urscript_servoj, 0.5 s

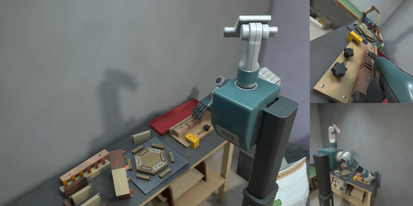R joints 21 47 -23 61 99 -82 -103, 461 -330 44, 1 16 -99, 7 98 17, 96, tips 18 13 108, 27 143 97, 4 153 102, -18 145 98, -38 123 85. Torso joints 811. Base. Camera -410 822 1186, 62 -52 -59, -67 -74 -5
servoj([0.3713, 0.8155, -0.4078, 1.0636, 1.7293, -1.4317, -1.7950])
rq_move(0)
set_thumb([0.018, 0.013, 0.108])
set_index([0.027, 0.143, 0.097])
set_middle([0.004, 0.153, 0.102])
set_ring([-0.018, 0.145, 0.098])
set_little([-0.038, 0.123, 0.085])
set_torso([0.811])
set_base([0.000, 0.000, 0.0000])

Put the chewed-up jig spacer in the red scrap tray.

servoj([0.2948, 0.8434, -0.3468, 1.1704, 1.7628, -1.3388, -1.6640])
set_thumb([0.016, 0.018, 0.106])
set_middle([0.004, 0.153, 0.103])
set_ring([-0.017, 0.145, 0.098])
set_base([0.000, 0.000, 0.0019])
